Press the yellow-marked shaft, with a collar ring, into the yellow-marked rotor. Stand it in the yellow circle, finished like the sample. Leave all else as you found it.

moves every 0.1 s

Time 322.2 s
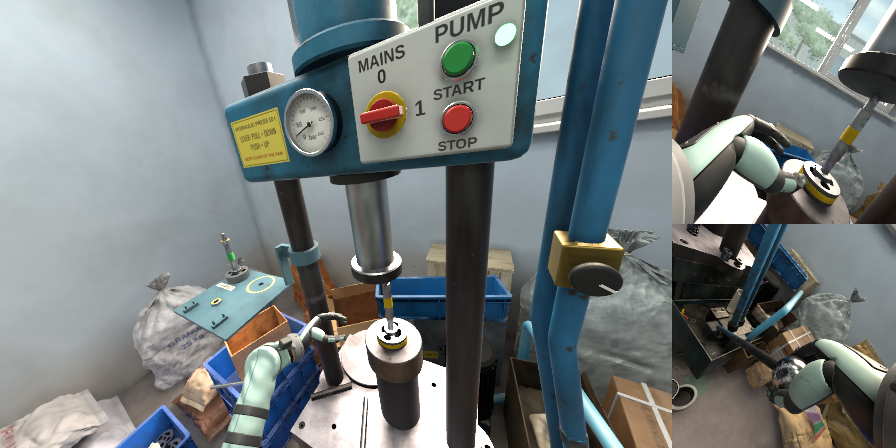C520 R622670220500600501532499595028t514526603i516569605m503565606e578609136 L487614369598520495493511401038t513487605i518436605m503435605e430632278 E543510

hold
hold
hold
hold
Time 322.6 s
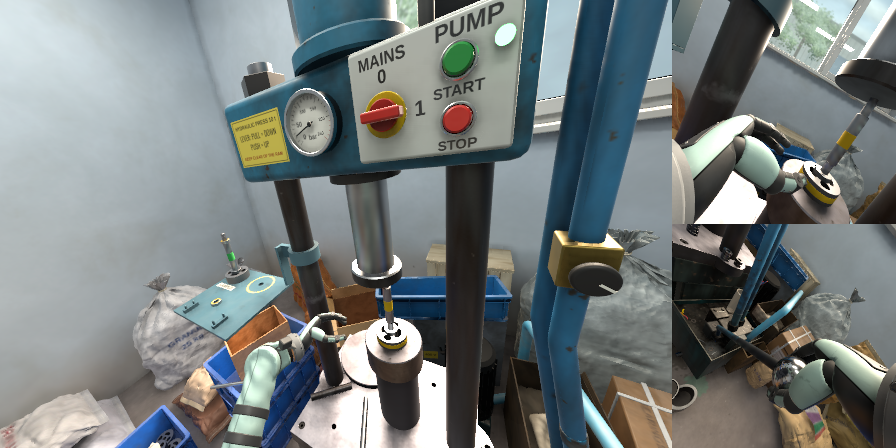C520 R622670220500600501532499595028t514526603i516569605m503565606e578609136 L487614369598520495493511401038t513487605i518436605m503435605e430632278 E543510

hold
hold
hold
hold
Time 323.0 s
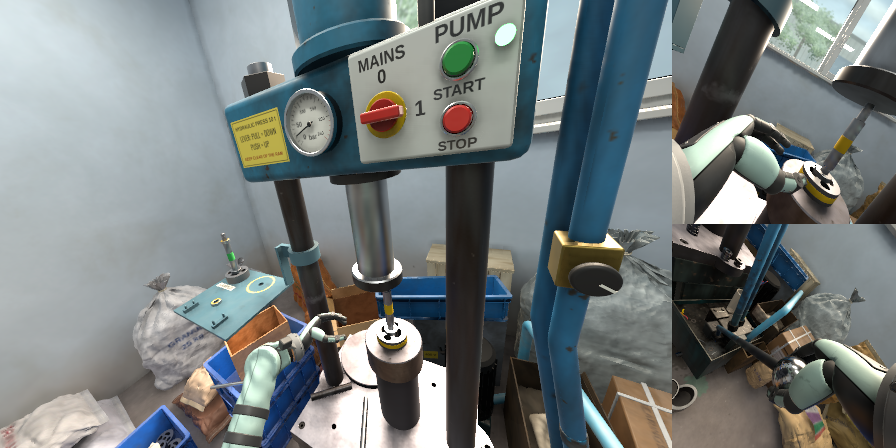C520 R622670220500600501532499595028t514526603i516569605m503565606e578609136 L487614369598520495493511401038t513487605i518436605m503435605e430632278 E543510

hold
hold
hold
hold
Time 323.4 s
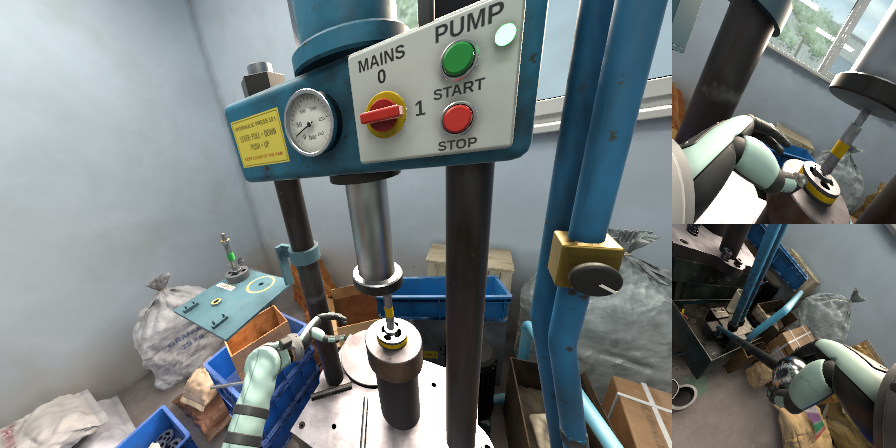C520 R622670220500600501532499595028t514526603i516569605m503565606e578609136 L487614369598520495493511401038t513487605i518436605m503435605e430632278 E543510

hold
hold
hold
hold
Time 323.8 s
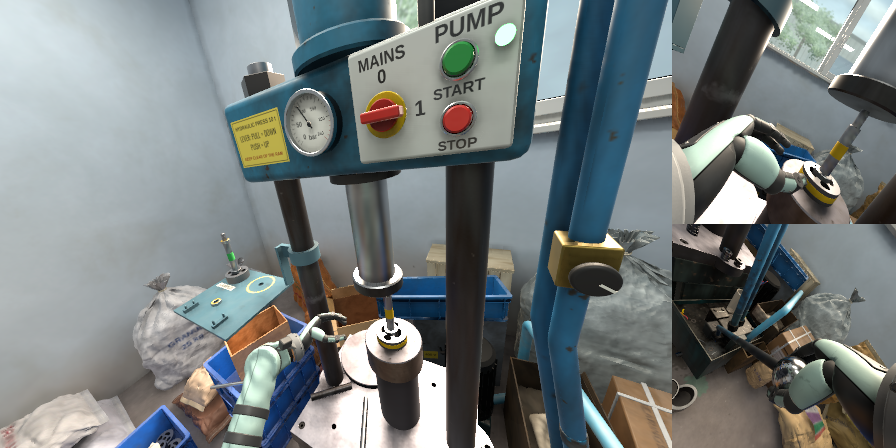C520 R622670220500600501532499595028t514526603i516569605m503565606e578609136 L487614369598520495493511401038t513487605i518436605m503435605e430632278 E543510

hold
hold
hold
R501495503
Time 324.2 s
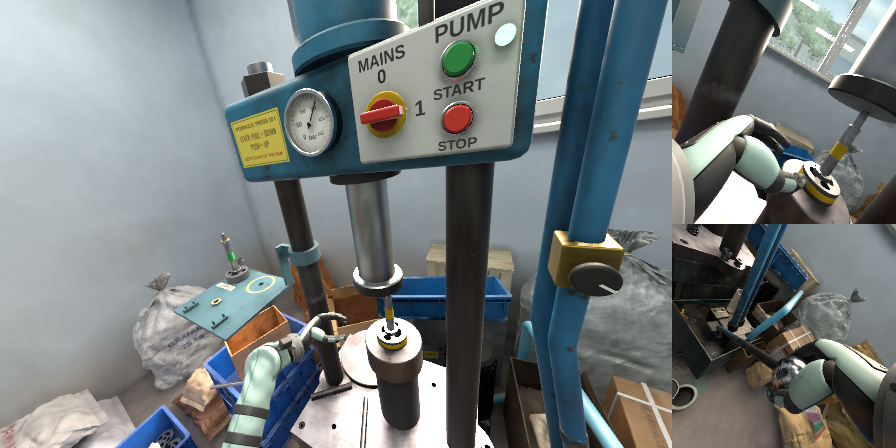C520 R622670220500600501532499595028t514526603i516569605m503565606e578609136 L487613369598520495493511401038t513487605i518436605m503435605e430632278 E543510

R506491512
R510488519
R513486524
R516485528
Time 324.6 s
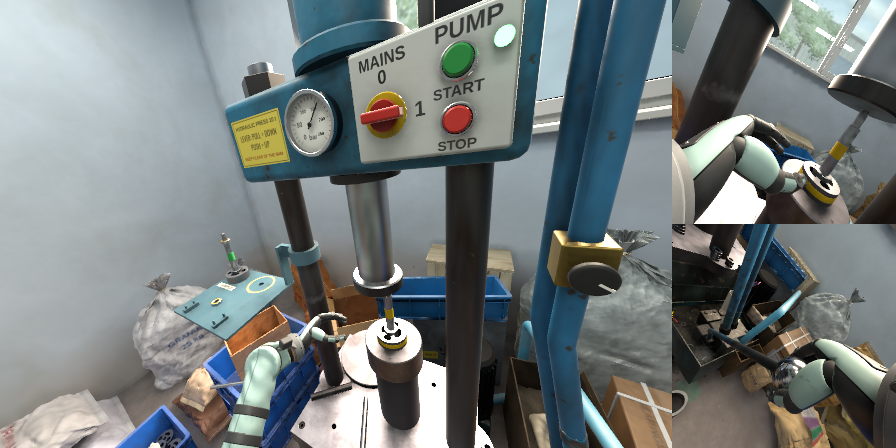C520 R628667230500600500532500595025t515526603i517566605m503562605e584610144 L487613369598520495493511401038t513487605i518436605m503435605e430632279 E543510

R518485531t501524489
R520486532
R520486533i500477494m501493497
R520487533e514502537
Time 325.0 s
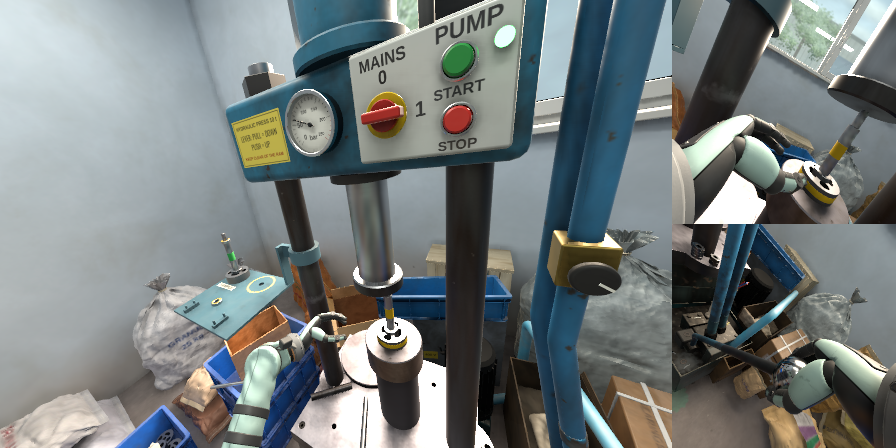C520 R635664242499600499532501595022t516525603i517561604m504558605e592611158 L487613369598520496493511401038t513487605i518436605m503435605e431632279 E543510

R520488532
R518489528t499526488i500482495m500496498
R515490524t500524490i499481494m500495498
R510490516
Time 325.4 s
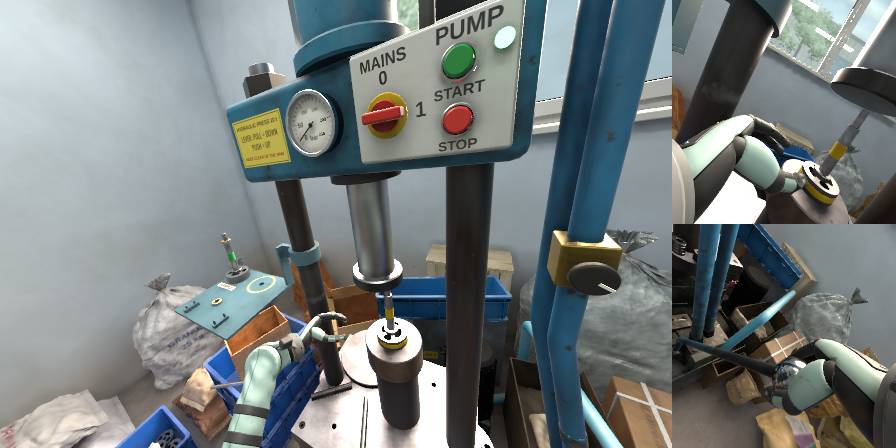C520 R643664254499600498531502595020t517524602i518557604m504556604e596611172 L487613369598520495493511401038t513487605i518436605m503435605e431632279 E543510

hold
hold
hold
hold
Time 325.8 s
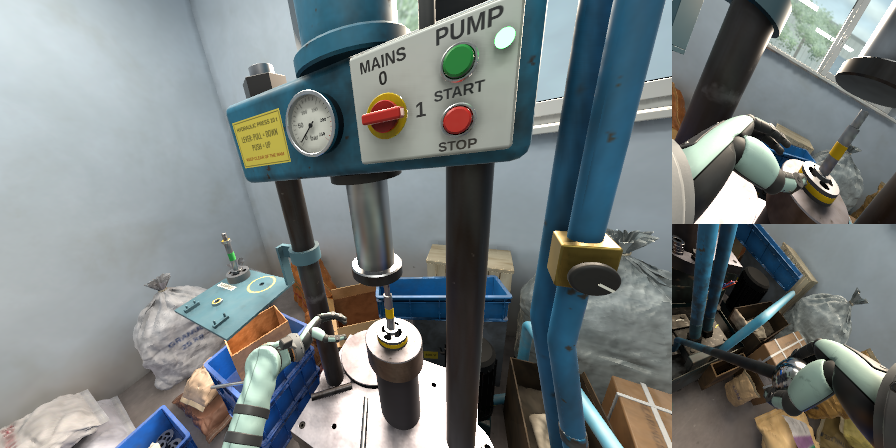C520 R643664255500600498531502595020t517523602i517556603m504555604e596611173 L488613369598520495493511401038t513487605i518436605m503435605e431632279 E543510

hold
hold
hold
hold
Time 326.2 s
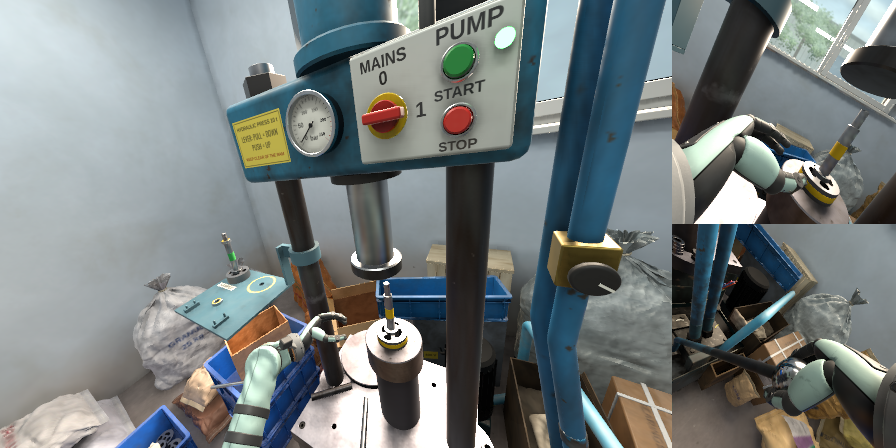C520 R643664255500600499531501595020t517523602i517556603m504555603e596611173 L488613369598520495493511401038t513487605i518436605m503435605e431632279 E543510

hold
hold
hold
hold
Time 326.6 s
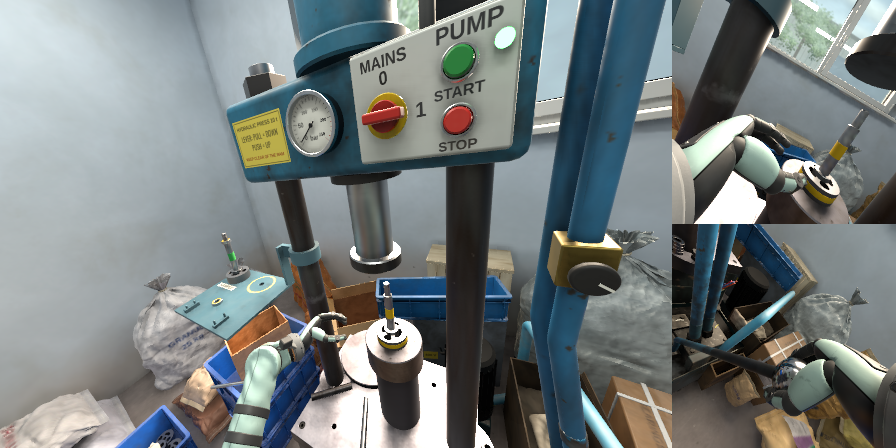C520 R643664255500600499531501595020t517523602i517556603m504555603e596611173 L488613369598520495493511401038t513487605i518436605m503435605e431632279 E543510

hold
hold
hold
hold
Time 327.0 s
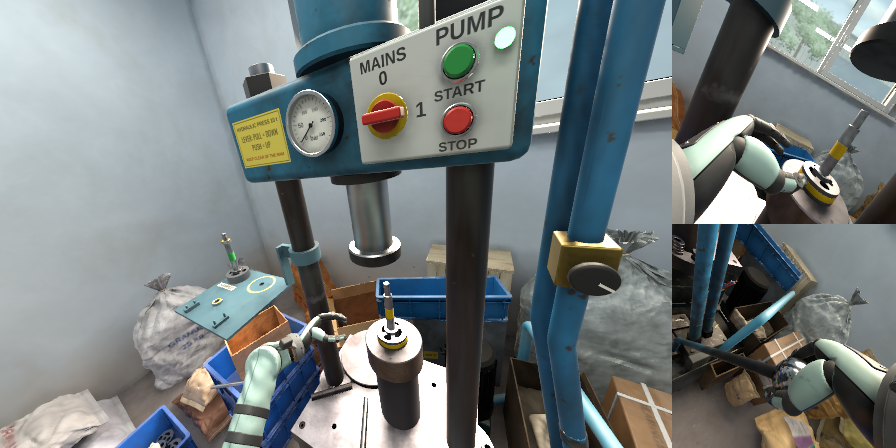C520 R643664255500600499531501595020t517523602i517556603m504555603e596611173 L488613369598520495493511401038t513487605i518436605m503435605e431632279 E543510

hold
hold
hold
hold
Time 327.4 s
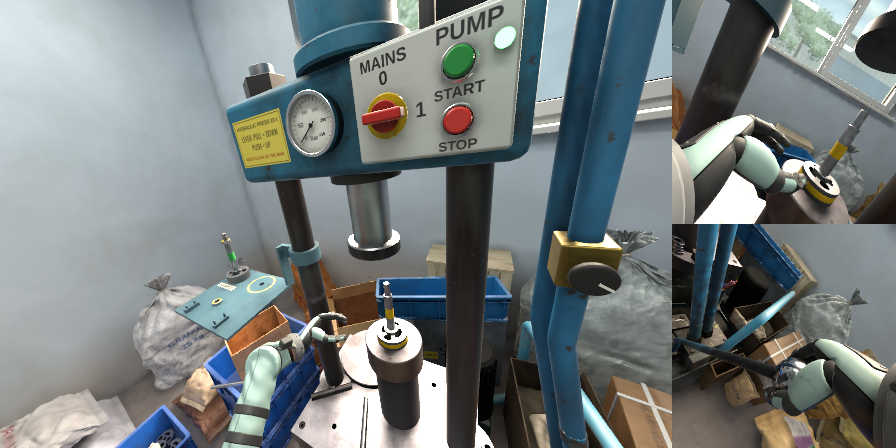C520 R643664255500600499531501595020t517523602i517556603m504555603e596611173 L488613369598520495493511401038t513487605i518436605m503435605e431632279 E543510

hold
hold
hold
hold
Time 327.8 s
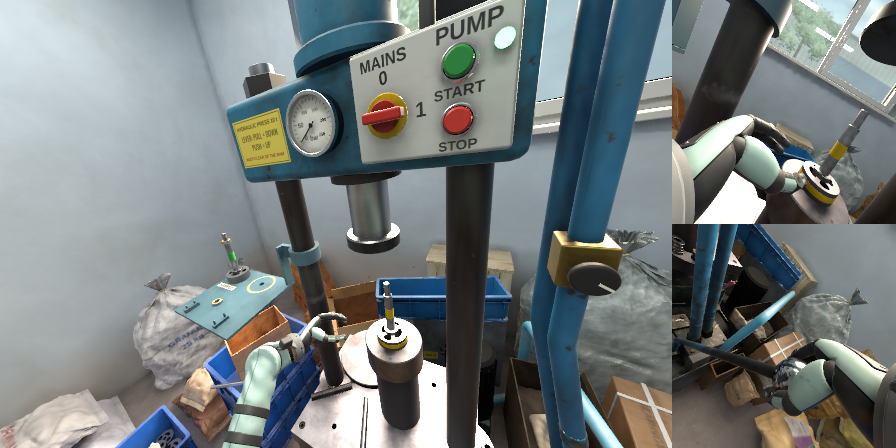C520 R643664255500600499531501595020t517523602i517556603m504555603e596611173 L488613369598520495493511401038t513487605i518436605m503435605e431632279 E543510

hold
hold
hold
hold
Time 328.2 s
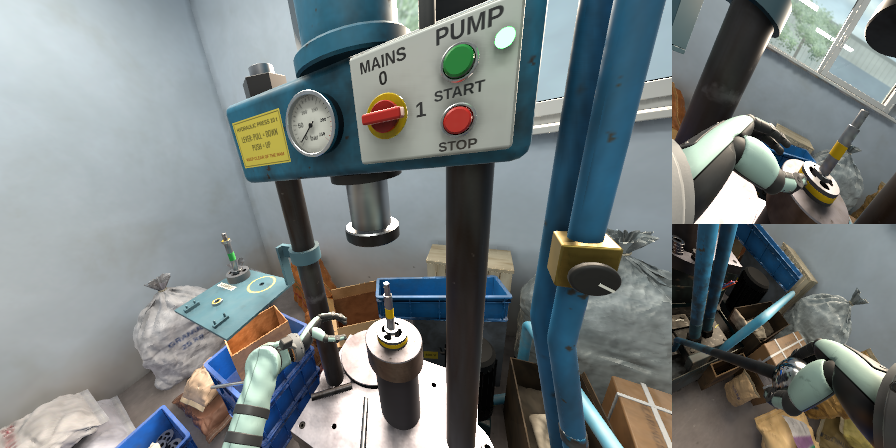C520 R643664255500600499531501595020t517523602i517556603m504555603e596611173 L488613369598520495493511401038t513487605i518436605m503435605e431632279 E543510

hold
hold
hold
hold
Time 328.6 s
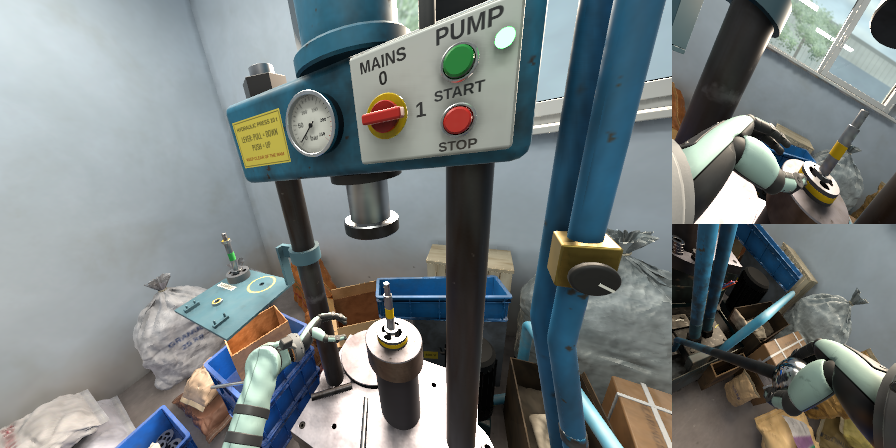C520 R643664255500600499531501595020t517523602i517556603m504555603e596611173 L488613369598520495493511401038t513487605i518436605m503435605e431632279 E543510

hold
hold
hold
R499490497t499514496i500492498m500499499
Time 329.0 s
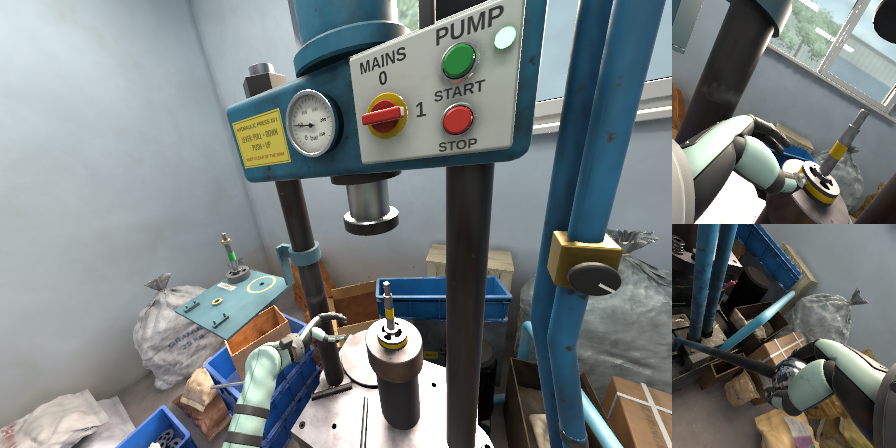C520 R643664255500600499531501595020t517523602i517556603m504555603e596611173 L488613369598520495493511401038t513487605i518436605m503435605e431632279 E543510

R495490490t500499500i500499500m500501500
R491491484i500501500
R489493481t499501500i500502500m500501500
R487496479t499504499i500502500m500502500
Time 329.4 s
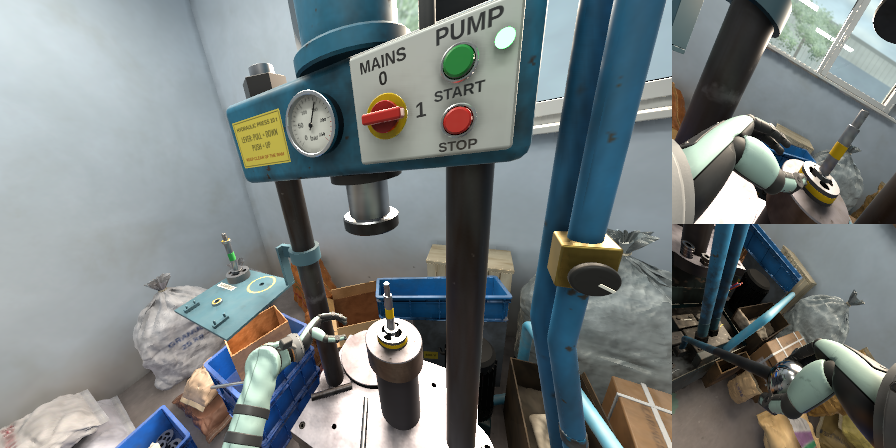C520 R638663247500600500532500595031t518515603i518558604m504557604e594611164 L488613369598520495493511401038t513487605i518436605m503435605e431632279 E543510

R487498479t499504499i500502500m500502500
R488499481t497497500i500510501m500511500
R490499485t495488501i500519501m500518500
R494497490t494482501i500520500m500521500
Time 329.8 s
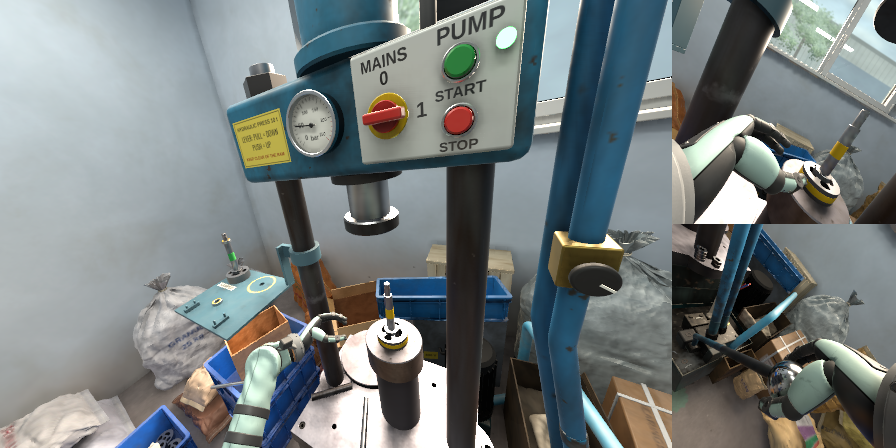C520 R634664239500600500531500595052t515508604i518573605m504572605e591611155 L488614369598520495493511401038t513487605i518436605m503435605e431632279 E543510

R497495496t496487501i500510500m500511501
Rt499495500i500502500
Rm500499500
hold
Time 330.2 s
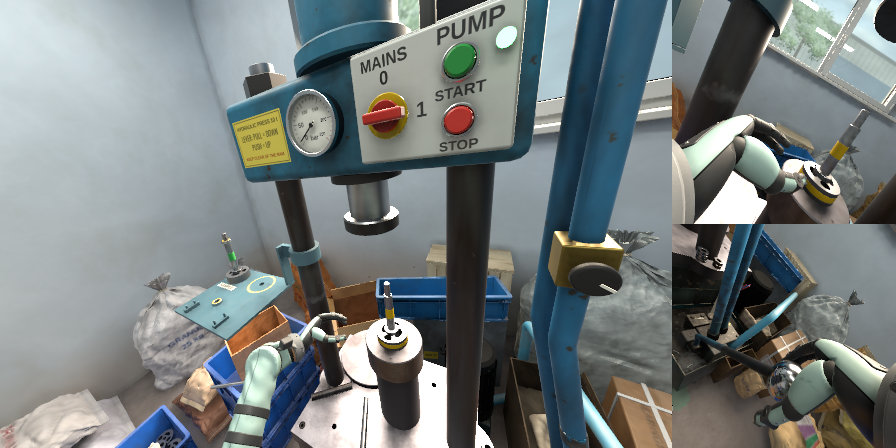C520 R633663239500600500531500595067t513500604i518579605m504579605e591610154 L488614369598520495493511401038t513487605i518436605m503435605e431632279 E543510

hold
hold
hold
hold
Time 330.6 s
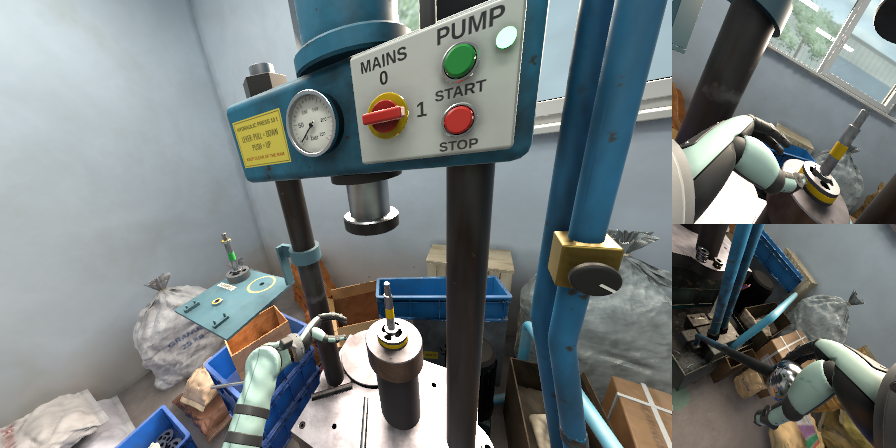C520 R633663239500600500531500595066t513500604i518579605m504579605e591610154 L488614369598520495493511401038t513487605i518436605m503435605e431632279 E543510

R500485500t500504500i500495500m500496500 Lt500503500i500496500m500496500
R499470500501499499500t500506500i500494500m500495500 Lt500508500i500491500m500491500
R494457501502496499500i500495500m500495500e507486491 Lt500508500
R489448503504493498500t500505500i500494500m500495500
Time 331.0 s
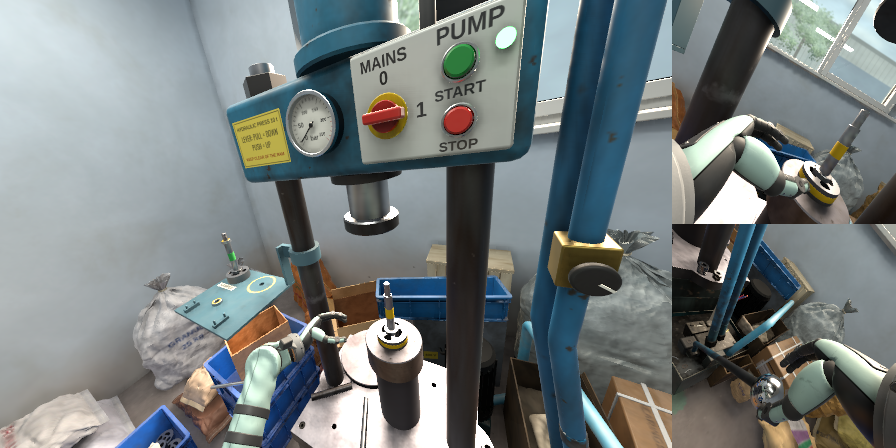C520 R632649240501600502527497596056t513505604i518573605m504574605e593606151 L488614369598520495493511401053t512493605i518428605m503427605e431632279 E543510

R484444505506489496500t500505500i500495500m500495500
R480444507508486496500t500505500i500495500m500495500
R479443508509484496500t500505500i500495500m500495500
R478443507509484495500t500505500i500495500m500495500e508482494
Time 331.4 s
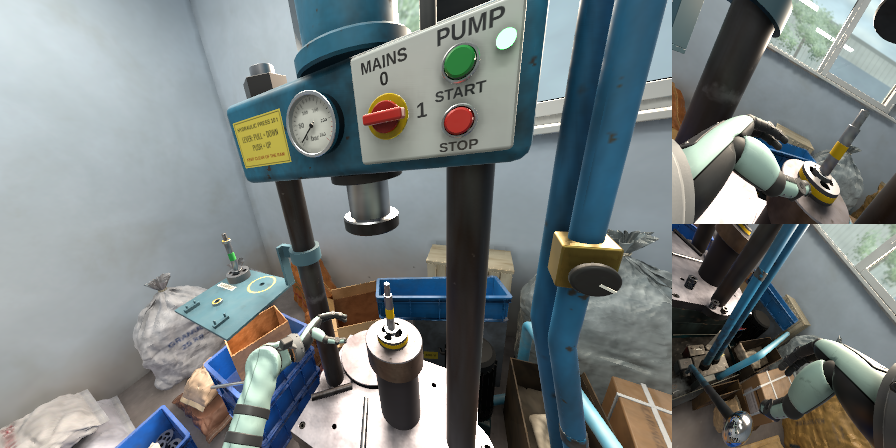C520 R624624243507599515506485599043t513511604i517566605m504567605e597596146 L488614369598520495493511401055t512495605i518427605m503427605e431632279 E543510

R478444507509484495500t500504500i500495500m500495500e507484496
R478444508509484496500t500504500i500495500m500495500e509483500
R477443508509484496500t500504500i500495500m500496500e510483504
R477444508509484495500t500504500i500495500m500496500e511484506
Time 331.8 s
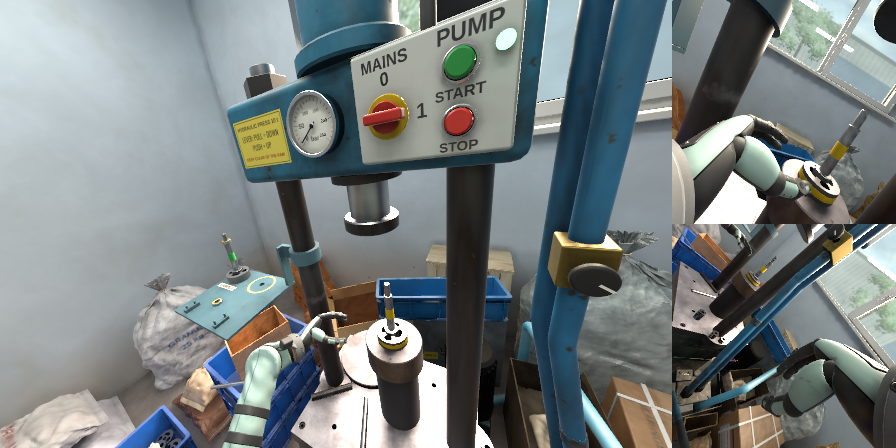C520 R614600247509595529481473594033t513516604i517560605m504562605e601589145 L488614369598520495493511401055t512495605i518427605m503427605e431632279 E543510

R476445510509485495500t500504500i500495500m500496500e512485510
R475445511510486495500t500504500i500495500m500496500e513486513
R473446512511486495500t500504500i500495500m500496500e513487516
R471448513510486495500t500504500i500495500m499496500e514488520
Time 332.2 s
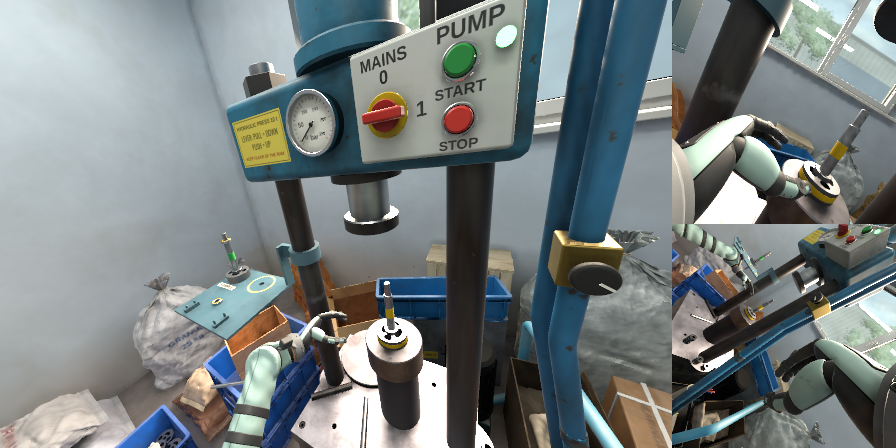C520 R603576253509589545459463583023t513520604i517554605m504557605e606581150 L488613369598520495493511401055t512495605i518427605m503427605e431632279 E543510

R469450514511487495500t500504500i500495500m499496500
R468452516511489495500t500505500i500495500m500496500 L501499500
R467453517511489495500t500505500i500495500m500496500 L511498501
R466454518512490495500t500505500i500495500m500495500 L523498502
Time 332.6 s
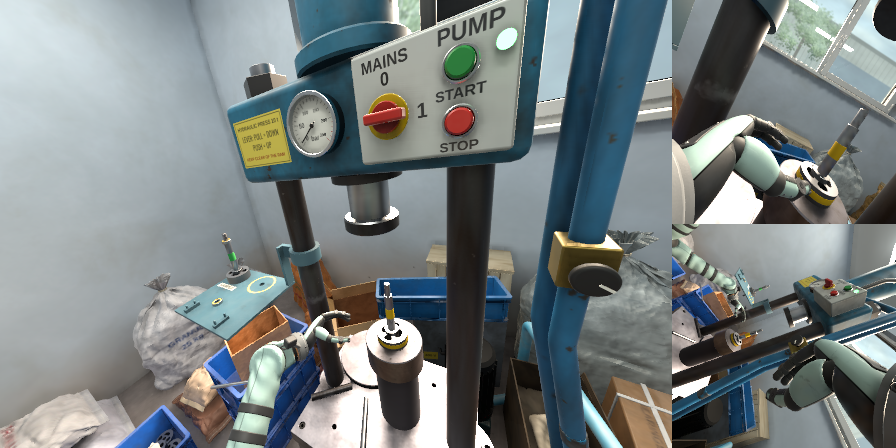C520 R588556260507580559442455568012t513526605i517548606m503552605e613574161 L491614370598520495493511401055t512495605i518427605m503427605e433632280 E543510

R465457520513491495500t500505500i500495500m500495500 L530498503
R463458521513491495500t500505500i500494500m500495500e510488543 L533498503501501500500e524503508
R461459521513492495500t500505500m500495500e508487547 L533498503e526502508
R460461522513493495500t500505500m500495500e505486549 L532498503e525501507
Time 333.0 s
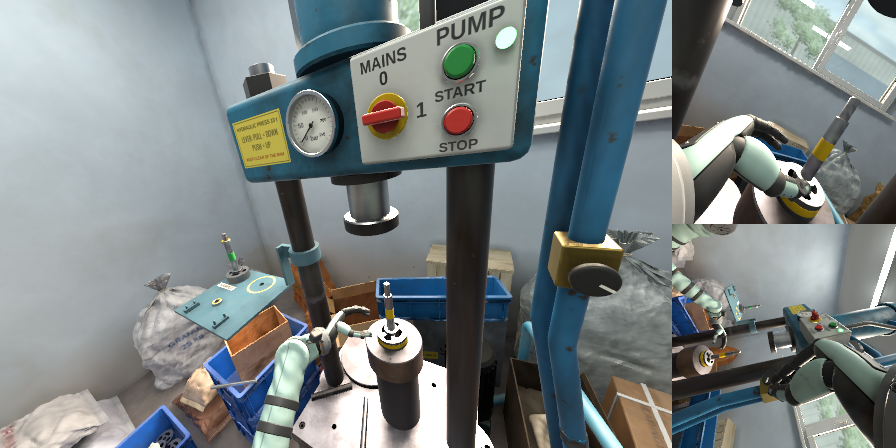C520 R572537270505567574431449551000t513531605i518542606m503545605e617566178 L506613371598520495492512401055t512495605i518427605m503427605e442633283 E543510

R459463524513493496500t499505500m500495500 L528498502
R459464525513494496500m500499500 L521498501
R458465525514494496500t500508497i500494498m500498499 L511498500
R457465525514494496500t502518493i499488495m501495497
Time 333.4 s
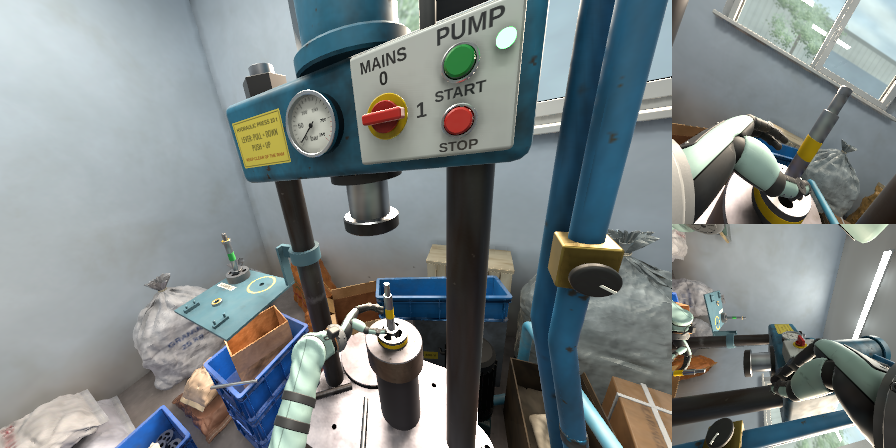C520 R554522282502552586423446534000t512535604i518542605m503542605e616558200 L514613372598520495492512401055t512495605i518427605m503427605e448633285 E543510

R457465525514495496500t503519492i498487494m501494497e483488556
R458466525514495496500t502508497i498494497m500497499
R459467526514495496500t501500500i497500500m500500501
R460467526513495496500m500499500
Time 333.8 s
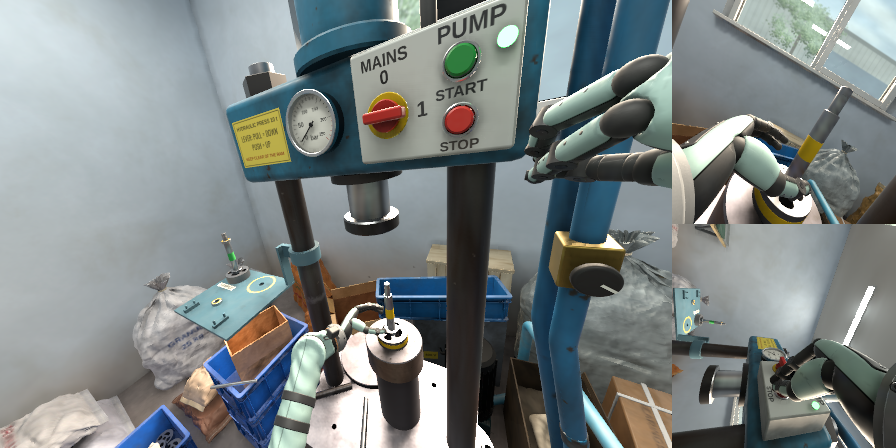C520 R535507293498534594417447517000t512537604i518542606m504542605e608551223 L514613372598520495492512401055t512495605i518427605m503427605e449633284 E543510

R468472525511496497500t501502499i499498499
R479478525509497498500t501502499i500497499 L500498499
R493486525506498499500
R504492523504499500500
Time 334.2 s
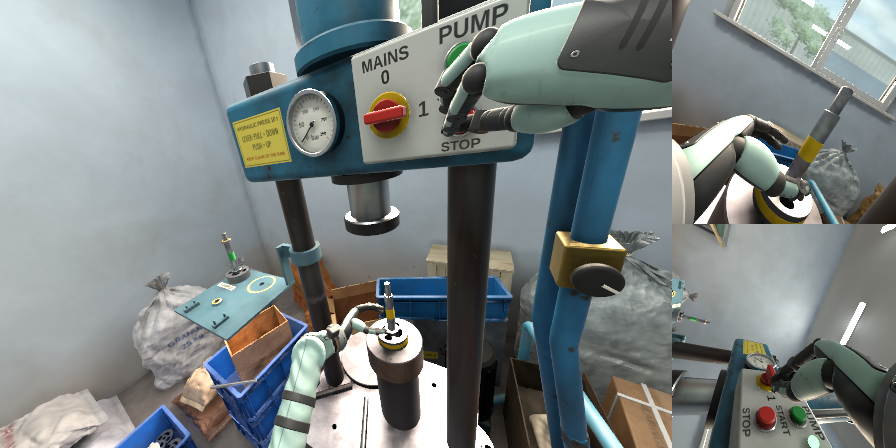C520 R528499305494524597415448508000t511536604i518542605m504542605e599547235 L514613372598520495492511401055t512495605i518427605m503427605e449633284 E543510

R509496520i500498499
R509498515501500500500
R505498507
R501498501
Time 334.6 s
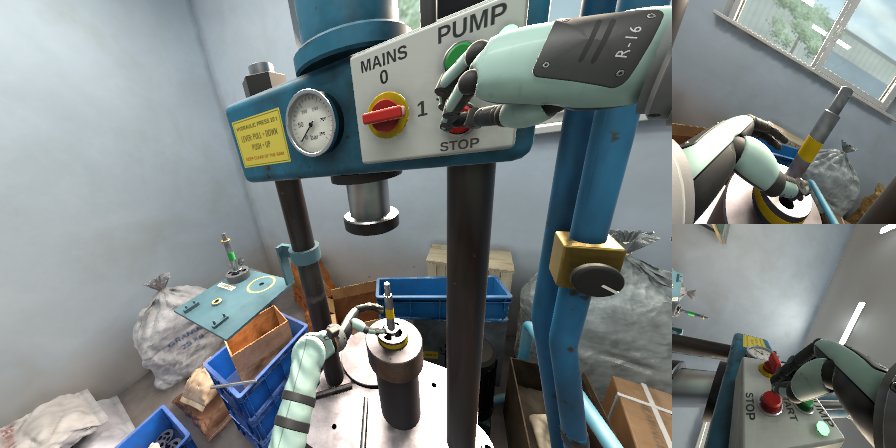C520 R531498311494523597415448507000t512536604i518542605m504542605e597547236 L514613372598520495492512401055t512495605i518427605m503427605e449633284 E543510

hold
hold
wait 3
R500499496
hold
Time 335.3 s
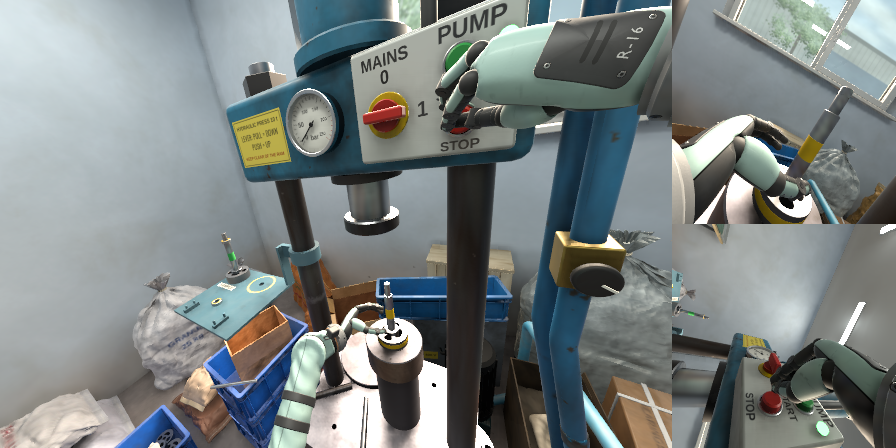C520 R531498310494523597415448507000t512536604i518542605m504542605e597548236 L514613372598520495492512401055t512495605i518427605m503427605e449633284 E543510

Rt500502499 L501498498
hold
L500498499
R501498499i500499500 L502498499
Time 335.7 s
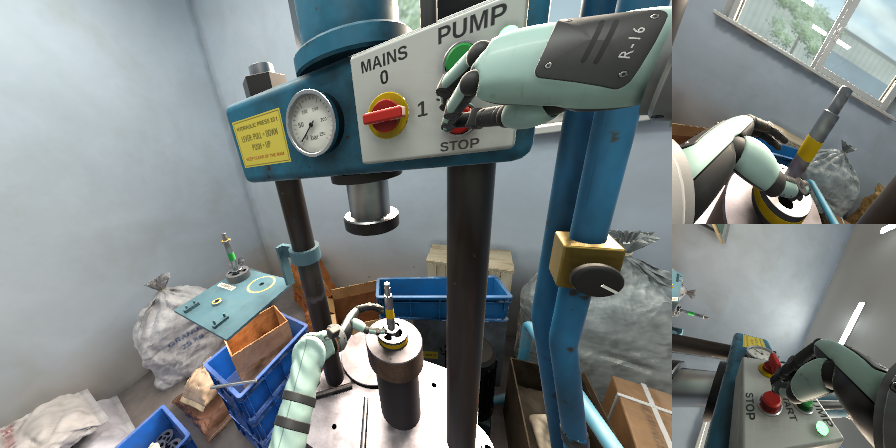C520 R531498311494523597415448507000t511536603i518542605m504542605e598548236 L514613372598520495492512401055t512495605i518427605m503427605e449633284 E543510

R503498502 L512498498e500498504
R505499506 L523498497e505498506
R505499507i500498499 L528499497e511499506
R506499507 L530499497e510498508
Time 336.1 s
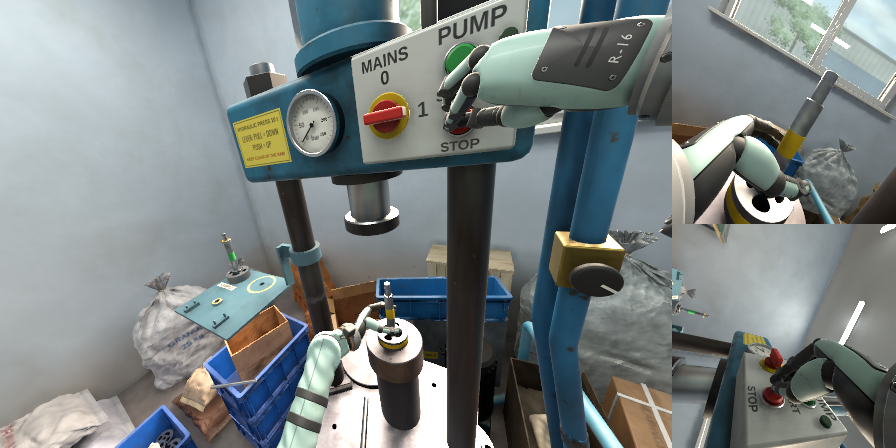C520 R533498313494523597415448507000t511536603i519542605m504542605e597548237 L524613371598519495492512401055t512495605i518427605m503427605e451633286 E543510

R504499505 L528498498e510497507
R503499502 L524498498e510497506
R496500491 L515499499e506499504
R490500481 L505500500e502500502
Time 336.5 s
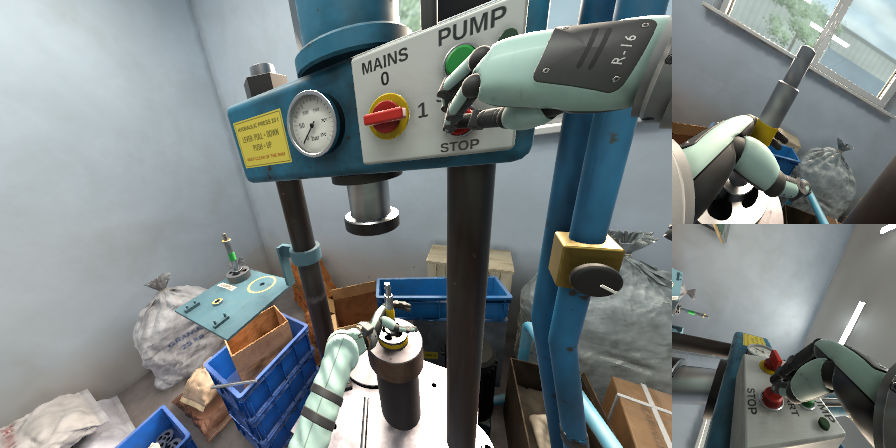C520 R532498311494523597415448507000t511536603i519542605m504542605e597548237 L533614371598520495492511401055t512495605i518427605m503427605e454632288 E543510

R491499484 Le501500501
R495497491
hold
L500498498
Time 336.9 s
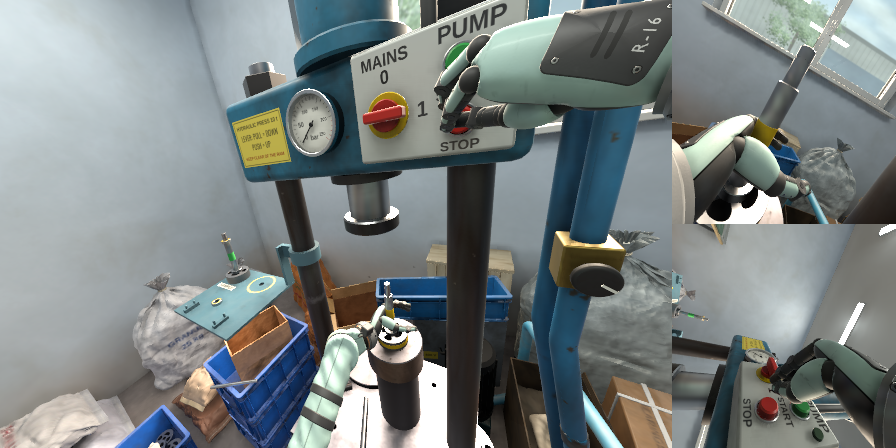C520 R530498308494523597415448507000t511536603i519542605m504542605e598547236 L533613371598520495492512401055t512495605i518427605m503427605e454632288 E543510

R500499499 Lt508494500i500506500m500506500
Lt513490500i501511501m500509501
Lt512491500i502512500m500511500
Lt510495499i501514498m501514496
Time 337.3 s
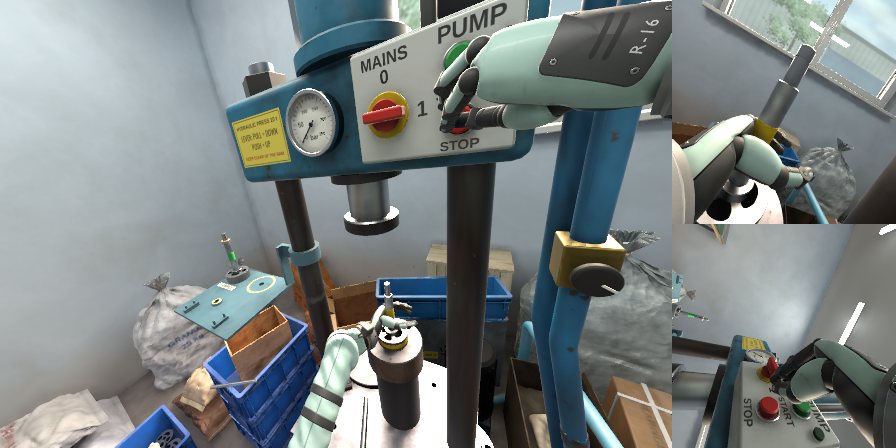C520 R530498308494523597415448507000t511536603i519542605m504542605e598547236 L533613370598520495492512401036t525486605i519438606m503437606e454632288 E543510

Lt509498499i500514497m501514496
Lt508499499i499514496m501513495
Lt508500499i499513495m500512494
Lt507500498i499513494m500512493
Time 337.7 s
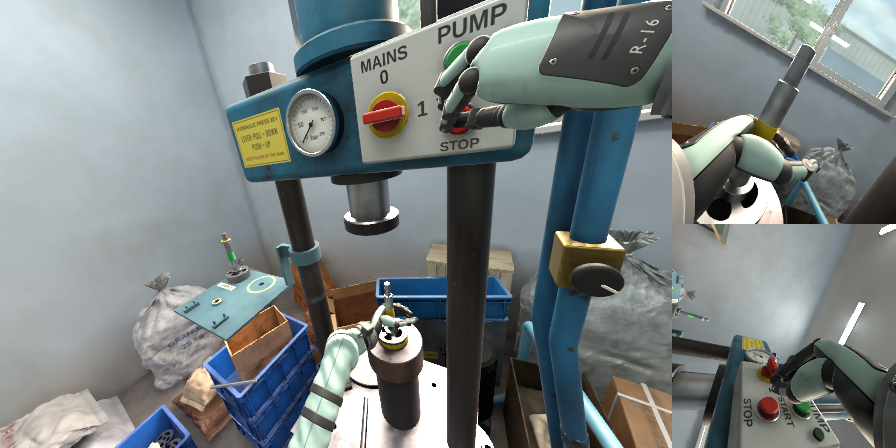C520 R530498308494523597415448507000t511536603i519542605m504542605e598547236 L533613370598520495492512401018t535485603i518456600m504454598e454632288 E543510

Lt507500498i499512493m500511492
Lt507500498i498511493m500510492
Lt507500498i498510492m500509491
Lt507499498i498507493m500509491
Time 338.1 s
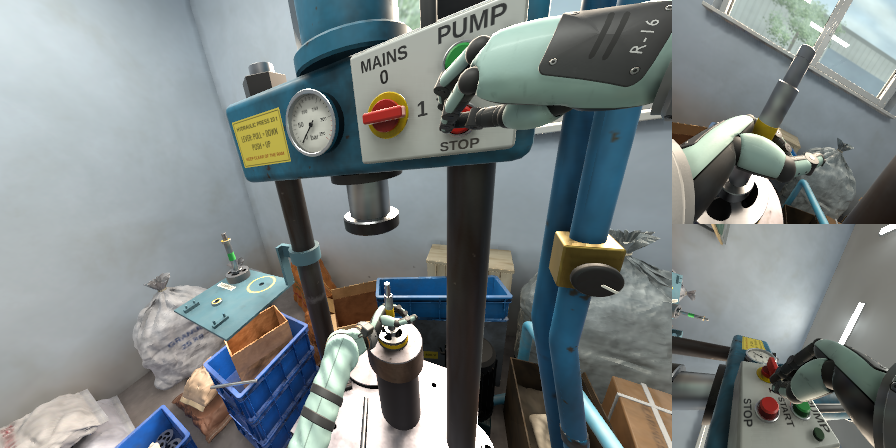C520 R530498308494523597415448507000t511536603i519542605m504542605e598547236 L533613370598520495492512401004t544485601i516470591m504467588e454632288 E543510

Lt506499498i500505494m500508490
R500499497i499498499 Lt506499498i500503495m501507490
R499502491 Lt506499497i500502495m501506489
R498506484 Lt505499498i500501496m500504491
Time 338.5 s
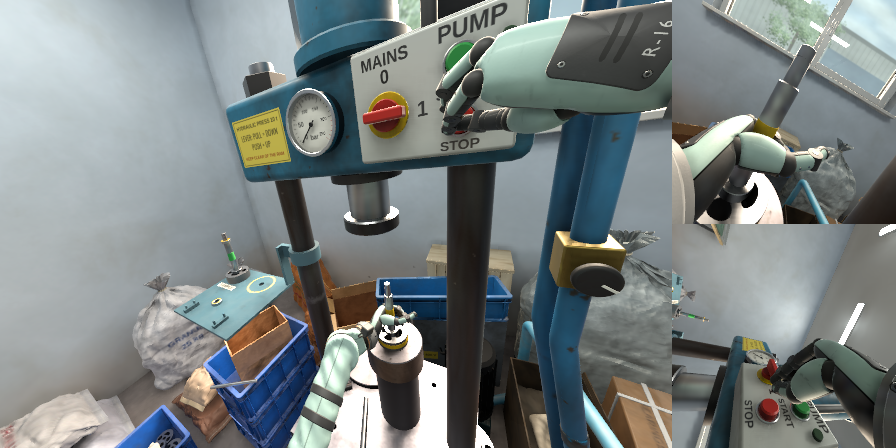C520 R530499306494523597415448507000t511536603i519542605m504542605e598548235 L533613370598520495492512401000t552484598i516474584m505476574e454632288 E543510

R497508481e505512496 Lt503500498i500501496m500502493
R497508480e505511495 Lt503500499i500501496m500500495
R497508480 L500498499t503500499i500501496m500499496
R496508479 Lt503500499i500500496m500499496
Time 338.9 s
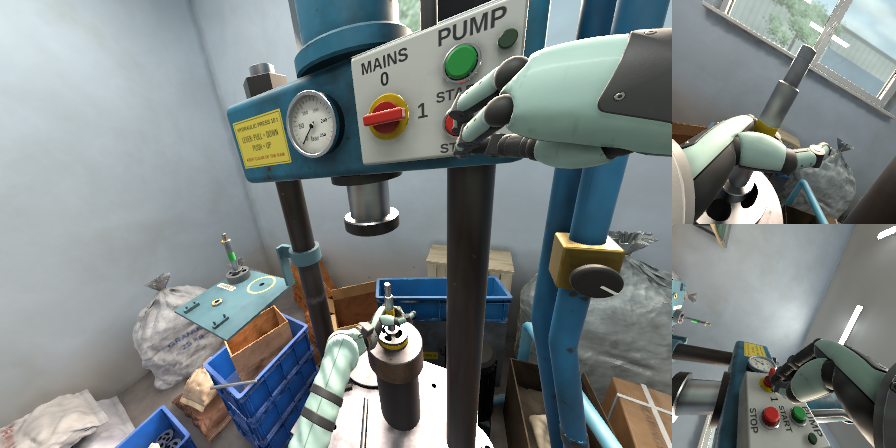C520 R528504298494522597415448507000t511536603i518542605m504542605e601552233 L533614371598520495492512401000t556484596i516475579m505476568e454632288 E543510

R497509479 Lt503499498i500500496m500498496
R497508481 Lt503499498i500500496m500498496
R497507483 Lt503499498i500500496m500498496
R498505486 Lt503500498i500500496m500498496
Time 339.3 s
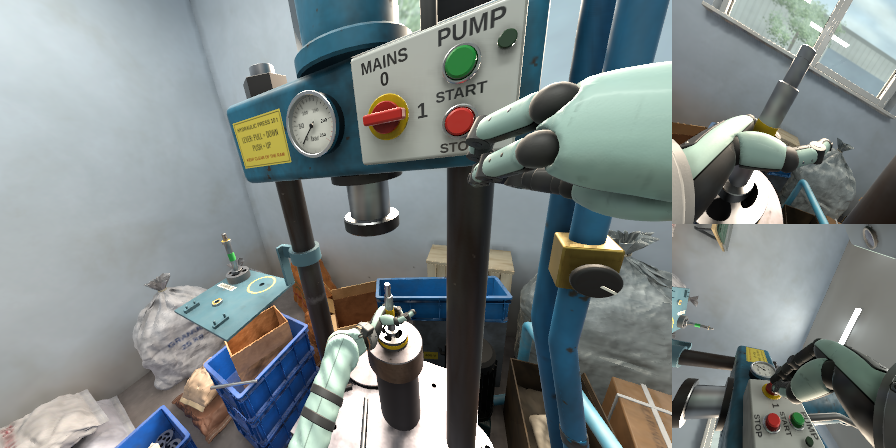C520 R527508290494522597415448507000t511536603i518542605m504542605e603554230 L533614371598520495492512401000t559483594i516475574m505474562e454632288 E543510

R499502492 Lt503500498i500499496m500498496
Lt503500498i500499496m500498497
Rt500502499 Lt503499498i500499496m500497497
Lt504499498i500499496
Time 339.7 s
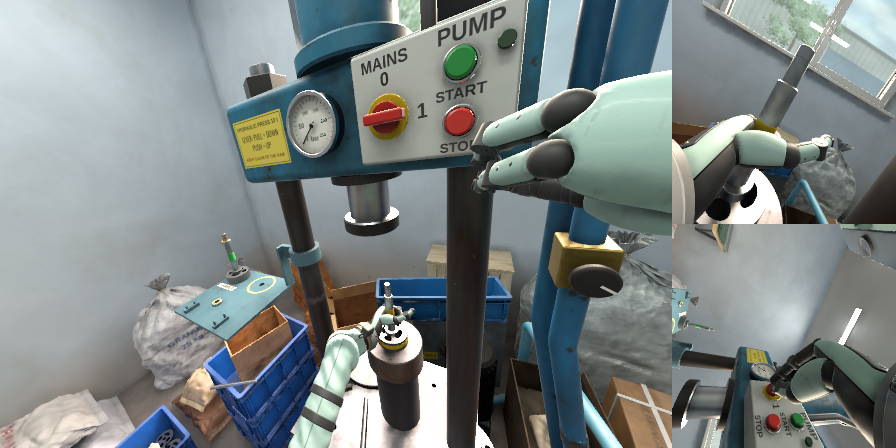C520 R527508290494523597415448507000t511536603i518542605m504542605e604554229 L533614371598520495492512401000t563483592i516474568m505471559e454632288 E543510

Lt505499496i500499496m500497497
Ri500498500 L499498499500500501500t506498495i500499496
Lt506497495i500499496m500497497
R499499499 Lt505497495i500498497
